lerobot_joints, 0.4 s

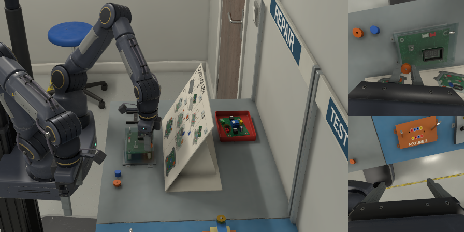R joints 30 -8 -13 96 -17 78 -41, 251 -497 1065, 0 0 -100, 0 -100 0, 110. L joints -30 44 14 93 -29 61 -127, 402 -64 923, 0 0 -100, 12 99 0, 24. Torso joints 481. Base. Camera 596 -1493 2002, -6 83 -55, 100 7 0
{"right_j1.pos": 29.9, "right_j2.pos": -7.8, "right_j3.pos": -12.8, "right_j4.pos": 96.2, "right_j5.pos": -16.6, "right_j6.pos": 77.8, "right_j7.pos": -41.3, "right_grip.pos": 100, "left_j1.pos": -30.2, "left_j2.pos": 44.3, "left_j3.pos": 14.2, "left_j4.pos": 93.4, "left_j5.pos": -28.6, "left_j6.pos": 60.5, "left_j7.pos": -127.2, "left_grip.pos": 22, "t1.pos": 481.3, "forward.pos": 0.0, "left.pos": 0.0, "turn_left.pos": 0.0}

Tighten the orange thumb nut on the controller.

{"right_j1.pos": 29.9, "right_j2.pos": -7.8, "right_j3.pos": -12.8, "right_j4.pos": 96.2, "right_j5.pos": -16.6, "right_j6.pos": 77.8, "right_j7.pos": -41.3, "right_grip.pos": 100, "left_j1.pos": -30.4, "left_j2.pos": 44.4, "left_j3.pos": 14.1, "left_j4.pos": 93.2, "left_j5.pos": -28.4, "left_j6.pos": 60.7, "left_j7.pos": -126.8, "left_grip.pos": 35, "t1.pos": 481.3, "forward.pos": 0.2, "left.pos": -0.2, "turn_left.pos": 0.0}
